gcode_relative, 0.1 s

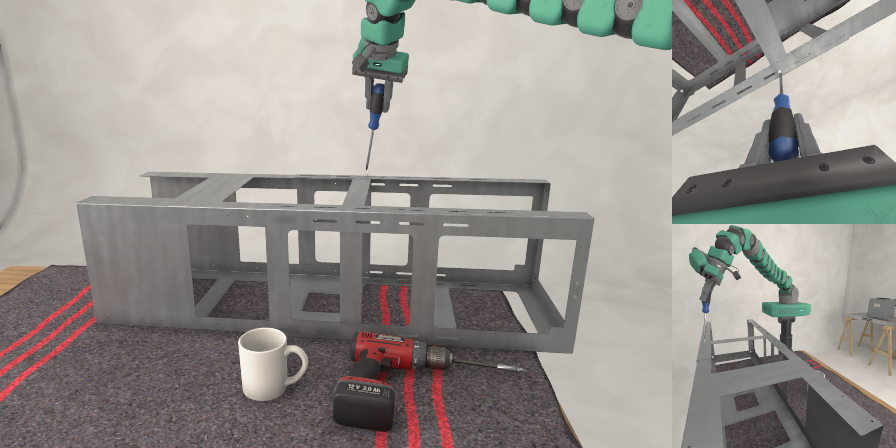R 568 -626 1170, 5 -43 -90, 97 -20 15, 29. Camera 520 536 1257, 12 -95 -30, -99 -12 0

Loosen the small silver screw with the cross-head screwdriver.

G91 G1 X-0.1 Y-0.1 Z0.5 A0.4 B-0.3 C-1.3 S18.9
